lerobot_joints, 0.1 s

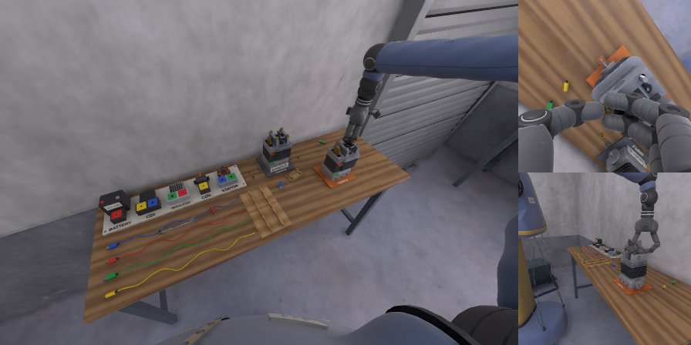R joints 106 46 -121 78 -73 14 -34, 869 -493 206, -1 0 -100, -90 43 0, 0, tips 0 -12 158, 15 8 160, -15 7 159. Torso joints 761. Base. Head -4 47. Camera 138 -13 795, 67 -4 -74, -6 -100 0
{"j1.pos": 106.0, "j2.pos": 46.4, "j3.pos": -121.4, "j4.pos": 78.5, "j5.pos": -73.0, "j6.pos": 14.2, "j7.pos": -33.5, "grip.pos": 0, "thumb_x.pos": 0.0, "thumb_y.pos": -12.1, "thumb_z.pos": 157.9, "index_x.pos": 15.2, "index_y.pos": 8.2, "index_z.pos": 159.6, "middle_x.pos": -15.2, "middle_y.pos": 7.2, "middle_z.pos": 158.9, "t1.pos": 761.1, "forward.pos": 0.0, "left.pos": 0.0, "turn_left.pos": 0.0, "pan.pos": -3.6, "tilt.pos": 47.5}

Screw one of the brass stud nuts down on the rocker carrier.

{"j1.pos": 104.6, "j2.pos": 47.2, "j3.pos": -118.4, "j4.pos": 78.7, "j5.pos": -74.8, "j6.pos": 12.4, "j7.pos": -9.6, "grip.pos": 0, "thumb_x.pos": 0.0, "thumb_y.pos": -8.4, "thumb_z.pos": 155.9, "index_x.pos": 15.2, "index_y.pos": 5.1, "index_z.pos": 157.9, "middle_x.pos": -15.2, "middle_y.pos": 5.2, "middle_z.pos": 158.0, "t1.pos": 759.9, "forward.pos": 0.0, "left.pos": 0.0, "turn_left.pos": 0.0, "pan.pos": -3.5, "tilt.pos": 47.5}
